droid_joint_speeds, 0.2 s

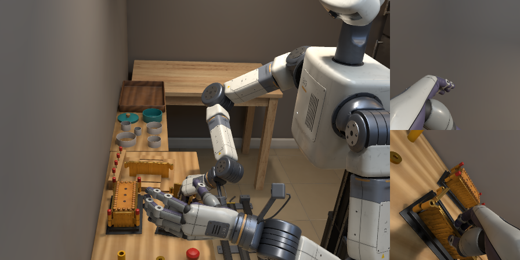R joints 53 29 -106 109 10 -98 97, 421 -141 69, 1 -34 -94, 99 -13 5, 0, tips 17 45 123, 23 59 124, 5 58 126, -12 56 121, -27 63 109. L joints -1 24 28 123 80 -43 45, 518 317 474, 52 -85 3, -84 -52 -19, 96, tips 15 12 123, 21 -106 124, 4 -106 125, -13 -107 122, -28 -104 102. Torso joints 900. Base. Camera 575 958 953, -12 -87 -47, -99 11 6

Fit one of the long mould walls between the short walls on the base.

[-0.03, -0.01, -0.01, -0.05, -0.02, 0.03, 0.01, 1.00, 0.000, 0.000, 0.000, 0.000, 0.000, 0.000, 0.000, 0.000, 0.000, 0.000, 0.000, 0.000, 0.000, 0.000, 0.000, 0.00, 0.00, 0.00, 0.00, 0.00, 0.00, 0.00, 0.00, 0.000, 0.000, 0.000, 0.000, 0.000, 0.000, 0.000, 0.000, 0.000, 0.000, 0.000, 0.000, 0.000, 0.000, 0.000, 0.000, 0.000, 0.000, 0.00]
